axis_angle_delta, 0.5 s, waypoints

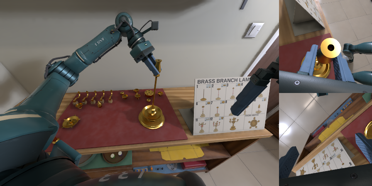R 320 -148 343, 0 0 -100, 0 100 0, 110. L 472 132 326, 1 -69 -73, -100 -2 0, 30. Base. Head 26 37. Camera 108 38 487, 72 35 -60, 44 -90 0

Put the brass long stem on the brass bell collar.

right position: 0.0 0.0 0.0
left position: -0.1 -0.2 -0.9; rotation: -0.57 0.82 0.00 0.4; gripper: 0.0
base: 0.0 0.0 0.1
